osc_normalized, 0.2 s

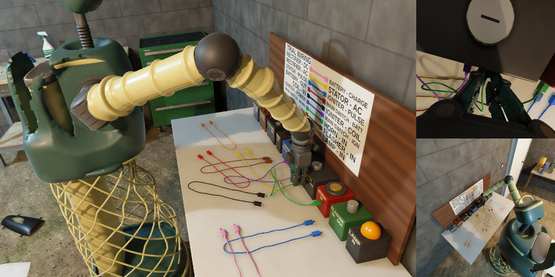R 777 -340 62, 0 0 -100, 2 -100 0, 13. Base. Camera 355 -1246 850, 8 86 -51, 99 -14 -9

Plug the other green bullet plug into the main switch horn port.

[0.000, 0.000, 0.000, 0.000, 0.000, 0.000, 0.46, 0.000, 0.000, 0.000]
